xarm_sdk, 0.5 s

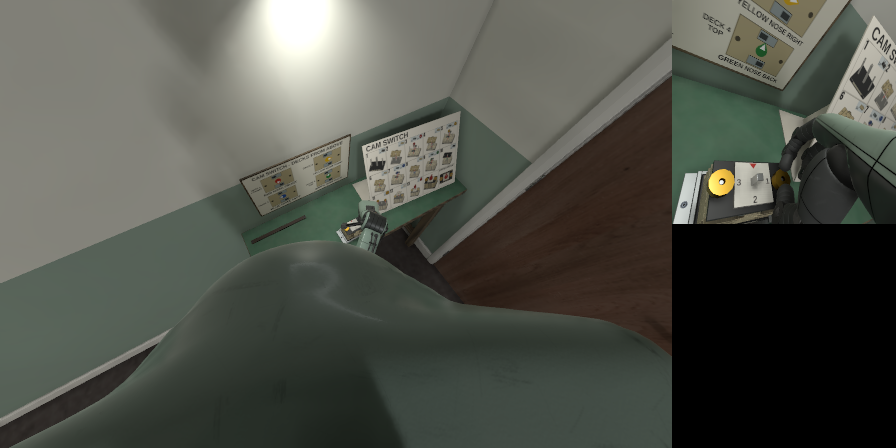R 523 -230 72, 3 -1 -100, 95 -31 3, 6, tips 18 38 129, 29 73 131, 8 54 84, -13 49 75. Camera 91 -14 965, 44 -10 -89, -22 -98 0
arm.set_servo_cartesian([523.2, -230.2, 72.0, 178.3, 0.1, 72.2])
arm.set_gripper_position(45)
arm.move_thumb(17.8, 38.3, 128.8)
arm.move_index(29.0, 73.1, 131.3)
arm.move_middle(8.4, 53.8, 84.2)
arm.move_ring(-13.5, 49.3, 74.5)

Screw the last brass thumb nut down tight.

arm.set_servo_cartesian([523.1, -229.4, 71.3, 178.3, 0.1, 72.2])
arm.set_gripper_position(80)
arm.move_thumb(22.9, 35.1, 128.2)
arm.move_index(24.1, 78.0, 130.6)
arm.move_middle(8.4, 53.8, 83.4)
arm.move_ring(-13.5, 49.2, 74.6)
